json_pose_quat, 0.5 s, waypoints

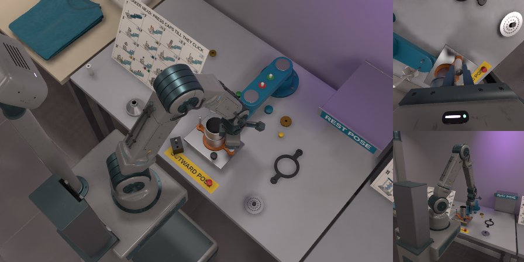R 404 -115 128, 0 0 -100, -77 -64 0, 18. Base. Camera -160 -522 1555, 32 33 -89, 68 -73 -3
{"arm": {"position": [0.404, -0.115, 0.128], "rotation": [0.000, -0.906, 0.424, 0.001], "gripper": 0.018}, "base": [0.000, 0.000, 0.000]}

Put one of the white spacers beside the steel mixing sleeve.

{"arm": {"position": [0.404, -0.114, 0.114], "rotation": [0.000, -0.906, 0.423, 0.000], "gripper": 0.000}}
